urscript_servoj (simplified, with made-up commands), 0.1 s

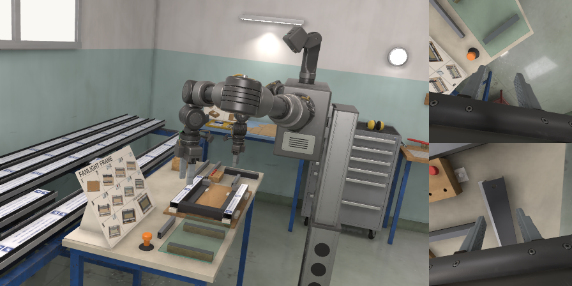R joints 83 73 -124 93 -49 -4 -68, 371 -572 891, 0 0 -100, -5 -100 0, 52. L joints 124 67 -124 125 -81 9 5, 393 441 1126, 0 0 -100, -65 76 0, 50. Torso joints 876. Base. Camera 64 1695 1593, 19 -95 -25, -97 -22 11
right: servoj([1.4569, 1.2819, -2.1722, 1.6281, -0.8626, -0.0685, -1.1908])
right: rq_move(135)
left: servoj([2.1706, 1.1754, -2.1726, 2.1854, -1.4122, 0.1499, 0.0860])
left: rq_move(140)
set_torso([0.876])
set_base([0.000, 0.000, 0.0000])

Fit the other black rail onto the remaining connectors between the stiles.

right: servoj([1.3988, 1.2632, -2.1788, 1.6025, -0.8016, -0.0723, -1.1956])
left: servoj([2.1695, 1.1731, -2.1726, 2.1850, -1.4114, 0.1498, 0.0876])
set_base([0.000, 0.000, 0.0001])
